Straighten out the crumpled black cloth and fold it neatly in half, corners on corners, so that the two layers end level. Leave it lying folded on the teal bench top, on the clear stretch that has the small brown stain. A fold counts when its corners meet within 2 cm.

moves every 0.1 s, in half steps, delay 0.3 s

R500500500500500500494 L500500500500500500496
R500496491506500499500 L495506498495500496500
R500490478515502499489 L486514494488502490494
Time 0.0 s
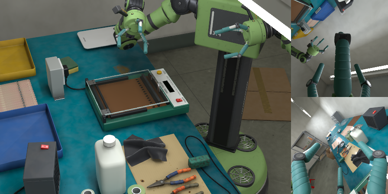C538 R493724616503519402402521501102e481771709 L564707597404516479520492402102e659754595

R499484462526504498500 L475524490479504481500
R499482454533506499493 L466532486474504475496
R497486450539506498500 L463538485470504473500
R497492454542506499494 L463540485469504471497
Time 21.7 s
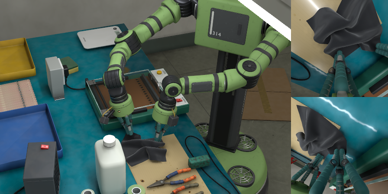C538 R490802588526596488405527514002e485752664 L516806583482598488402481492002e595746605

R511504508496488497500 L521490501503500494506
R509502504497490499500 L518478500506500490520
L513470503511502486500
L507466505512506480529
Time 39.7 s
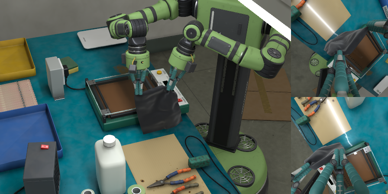C538 R496762596505595470408493462002e475739674 L524764606469594485406468493004e607730595

R524574434 L524574434
R524572434 L524572434
R525570431 L526572433
R526568428 L526568428
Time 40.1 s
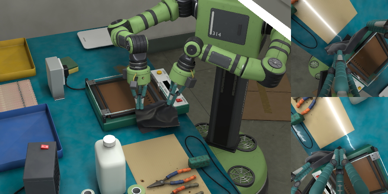C538 R499777588505596472408493462002e480744668 L527778598469594486406467493004e614738593

R527564425 L529562425
R529560425 L529560425
R528558423 L529558425
R529556425 L527556425
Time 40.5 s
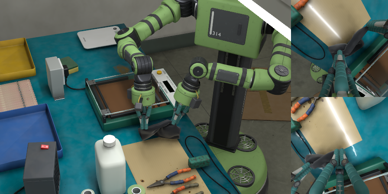C538 R504790575505596472408493462002e489748658 L532791585469594486406468493004e620744592

R524548434 L524548434
R520536447 L521538449
R510520468 L512522471
L505508488
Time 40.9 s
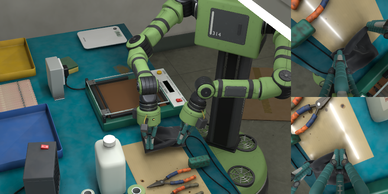C538 R509801562505596472408494462002e503748646 L537802571469594486406468493004e624748592

hold
hold
hold
R508500489496498500500 L501500497
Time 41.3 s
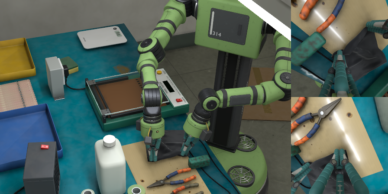C538 R511805556504596471408493462002e508747643 L539806566468594485406467493004e625749592

R515500481490496503500 L503500496499502498500
R519500472486496503500 L503500494499506498500
R520500469486496503500 L505500493499508498500
R520500469486496503500 L505500493497506499500
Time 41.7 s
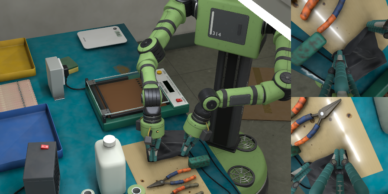C538 R511805555504595470408492462002e509748643 L539806566469594485406467493004e625749592

R518500475488494504500 L505500493497504499500
R511500483490496503500 L502500495
L501500497499502498500
hold
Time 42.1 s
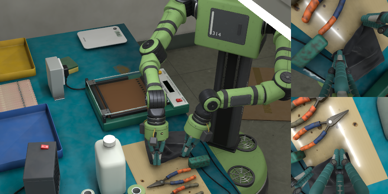C538 R515805550503592462409487460002e511749642 L540806564469594485405468497004e625748592

L498500501
hold
hold
R497486513504502500500 L500486509500502500500
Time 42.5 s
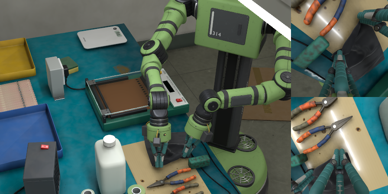C538 R516805549503591459410485459002e511749642 L540806564470594485405469498004e625748592

R495468530509504500500 L501468520499504498500
R491450548513506500500 L500452531501506497500
R490444559516508501500 L498446539500508496500
R488448569515510499500 L499450546501510493500
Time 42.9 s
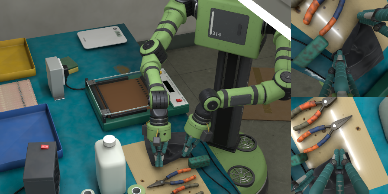C538 R516802550503592461410485460002e509748643 L540804565470594485405469499004e625747591

R487458574515510499500 L498458548501510493500
R486476582514512497500e448508543 L498476553501510493500
R485494584516512496500e455516543 L495492556501512493500
R485516584513512495500 L497514555500512491500
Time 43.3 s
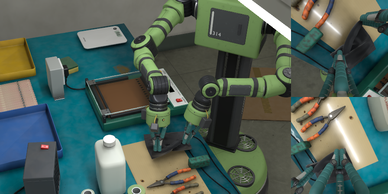C538 R514793562500595468407489464002e499746648 L540794573472595487404473505004e625743590

R486532582513510495500 L496532554500512491500
R488546576514510497500 L497546551501510493500
R489552571512510498500 L497552547502510495500
R491550561511508499500 L498550539500508496500
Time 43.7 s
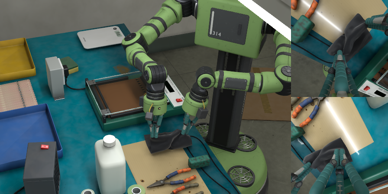C538 R511794577501597476405493470002e490750657 L540795583476596489403478512004e623743591

R492544549508506498500 L499544532500506496500
R493530530 L499528521501504497500
R498516514502502499500
L501504502
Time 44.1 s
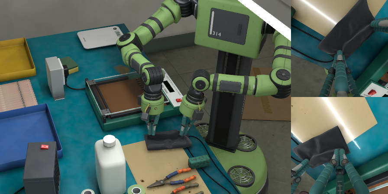C538 R509803589500598482403496475002e486755665 L539804591479597490403481517004e621747592

hold
hold
R497502499504502500500 L500502504499500498500
R497506499507502501500 L499506507500500496500
